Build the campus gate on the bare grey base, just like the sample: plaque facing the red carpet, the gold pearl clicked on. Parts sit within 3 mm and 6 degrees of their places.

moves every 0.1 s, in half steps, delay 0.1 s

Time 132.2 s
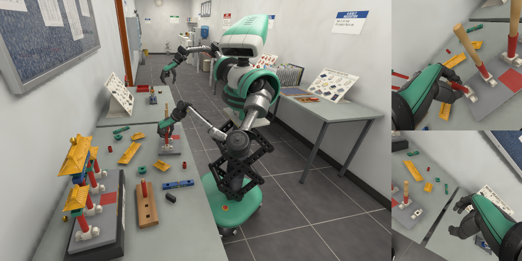C530 R458589570500600500405500470041t515519624i524575625m506575625r490540566l479539559e540543641 L464638477499600504600501492011t516467625i524441626m506441625r489457556l478458551e548607412

hold
hold
L500500500
hold
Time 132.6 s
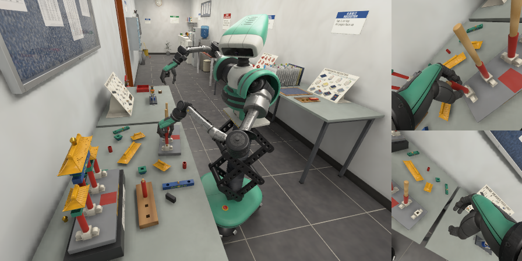C530 R458589570500600500405500470041t515519624i524575625m506575625r490540566l479539559e540543641 L464638477499600504600501492011t516467625i524441626m506441625r489457556l478458551e548607412

hold
hold
L500494500
L500492500
L500492500
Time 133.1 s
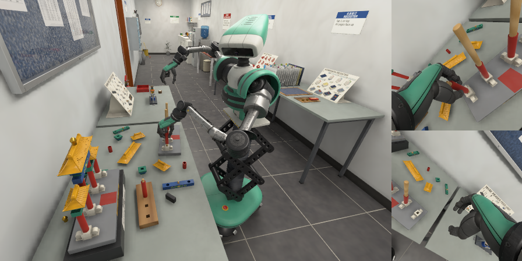C530 R458589570500600500405500470041t515519624i524575625m506575625r490540566l479539559e540543641 L465638477499600504600501492011t516467625i524441626m506441625r489457556l478458551e548607412

hold
hold
hold
L500500500500502500500t501488496
L500502500498502500500
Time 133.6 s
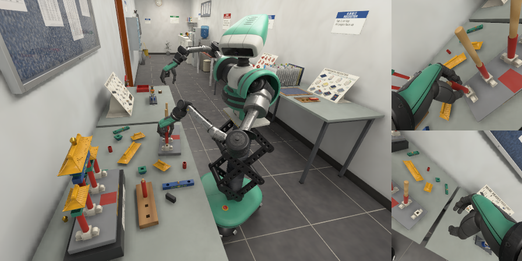C530 R458589570500600500405500470041t515519624i524575625m506575625r490540566l479539559e540543641 L465637477499600504600501492011t516467625i524441626m506441625r489457556l478458551e547606412

L500504500496502502500
L500508500
L500510500
L500512500
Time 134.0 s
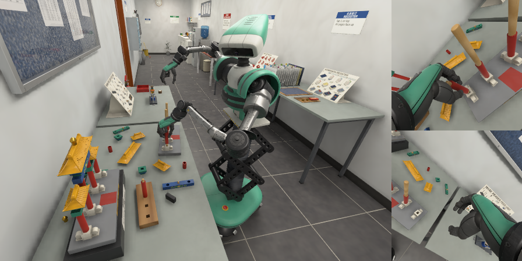C530 R458589570500600500405500470041t515519624i524575625m506575625r490540566l479539559e540543641 L464638477499600502600502491011t516467624i524441626m506441625r489457556l478458551e547606412

L500512500
L500512500
L500512500
L500512500
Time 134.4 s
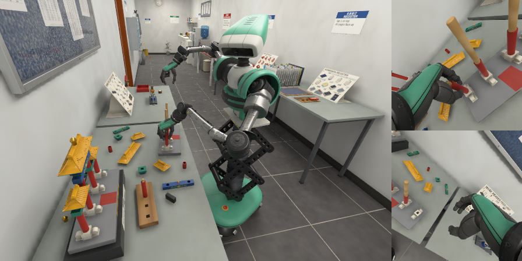C530 R458589570500600500405500470041t515519624i524575625m506575625r490540566l479539559e540543641 L464641477499600502600502491011t516467624i524441626m506441625r489457556l478458551e548607412

L502508500
L502504500
hold
hold
Lt501494498i499504498m500502499
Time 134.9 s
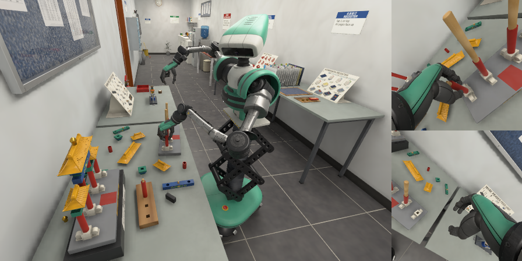C530 R458589570500600500405500470041t515519624i524575625m506575625r490540566l479539559e540543641 L465642477498600502600502491011t516468624i524441626m506441625r489457556l478458551e549608413

Lt501500500i500500501m500501500
Lt500501500i500499500m500499500
Lt500501500i500499500m500498500
Lt500502500i500498499m500497500
Lt500502500i500497500m500497500
Lt500505500i500493500m500495500r500502504l500501503
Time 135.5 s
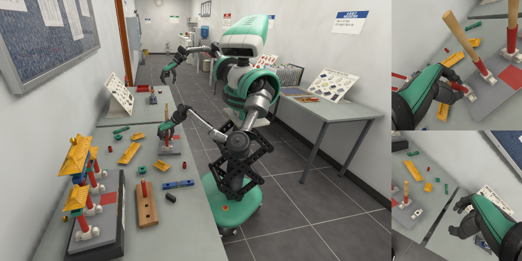C530 R458589570500600500405500470041t515519624i524575625m506575625r490540566l479539559e540543641 L465642477499600502600502491016t516470625i524439626m506439625r489457556l478458551e549608413

Lt500502500i500495500r500501503
Lm500497500r500502507l501502506
Lr500500504l500500503
L500484500t499504500i500496500m500496500r500500504l500500503
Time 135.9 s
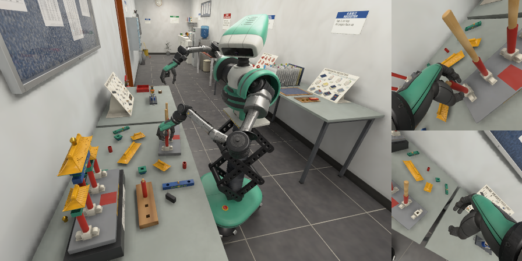C530 R458589570500600500405500470041t515519624i524575625m506575625r490540566l479539559e540543641 L465642477499600502600502491024t516473625i524433626m506434625r490459560l478460554e549608413

L500460500m500496500r500500502
L500440500r500500502l501500502
L498430502
L498432496t500503500i500497500m500497500r500501501
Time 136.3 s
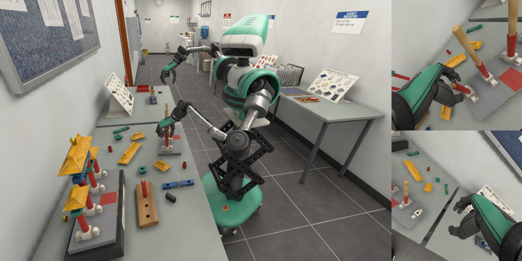C530 R458589570500600500405500470041t515519624i524575625m506575625r490540566l479539559e540543641 L465636477498600502600502491032t515477625i524430626m506430625r490459564l478460558e547606412

L498436486m500497500l500501501
L494448463500498498500r500501501
L492462435500494498500
L489478408500492498500
